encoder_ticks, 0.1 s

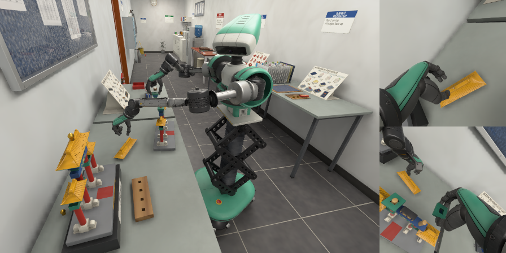R joints 76 46 -55 120 52 -97 59, 495 -131 282, 3 -1 -100, 100 1 3, 34, tips 15 23 124, 24 72 125, 6 72 125, -10 43 56, -22 42 51. L joints 93 16 -102 55 79 -43 26, 692 51 116, 0 0 -100, -94 35 0, 31, tips 15 -24 124, 24 -70 126, 6 -70 125, -10 -41 66, -21 -39 60. Torso joints 263. Base. Camera 535 981 672, -20 -84 -50, -98 22 3
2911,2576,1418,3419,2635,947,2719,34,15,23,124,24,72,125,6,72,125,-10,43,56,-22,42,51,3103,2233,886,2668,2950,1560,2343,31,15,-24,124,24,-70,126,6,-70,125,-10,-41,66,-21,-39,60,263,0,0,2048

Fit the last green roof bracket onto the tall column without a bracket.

2940,2547,1398,3464,2634,856,2832,19,16,38,121,23,64,123,6,64,122,-11,42,56,-22,41,51,3102,2232,886,2667,2950,1560,2343,31,15,-24,124,24,-70,125,6,-69,125,-10,-41,66,-21,-39,60,264,0,0,2048
